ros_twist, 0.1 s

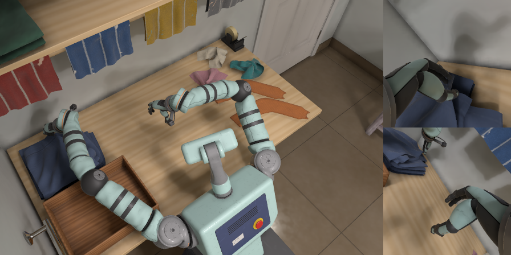R 559 9 1003, 9 3 -100, 93 35 9, 60, tips 13 3 104, 18 76 106, 4 75 105. L 817 371 890, 23 -10 -97, -55 -84 -4, 26, tips 13 -20 104, 18 -60 106, 3 -59 106. Base. Camera -124 370 2052, 44 -34 -83, -59 -80 2

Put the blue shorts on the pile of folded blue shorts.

right_twist: {linear: {x: 0.000, y: 0.000, z: 0.000}, angular: {x: 0.00, y: 0.00, z: 0.00}}
right_gripper: {position: 0.060}
right_thumb: {thumb_x: 0.000, thumb_y: 0.000, thumb_z: 0.000}
right_index: {index_x: 0.000, index_y: 0.000, index_z: 0.000}
right_middle: {middle_x: 0.000, middle_y: 0.000, middle_z: 0.000}
left_twist: {linear: {x: -0.032, y: -0.021, z: 0.000}, angular: {x: 0.16, y: 0.11, z: -0.68}}
left_gripper: {position: 0.027}
left_thumb: {thumb_x: 0.000, thumb_y: 0.000, thumb_z: 0.000}
left_index: {index_x: 0.000, index_y: 0.000, index_z: 0.000}
left_middle: {middle_x: 0.000, middle_y: 0.000, middle_z: 0.000}
cmd_vel: {linear: {x: 0.000, y: 0.000}, angular: {z: 0.00}}
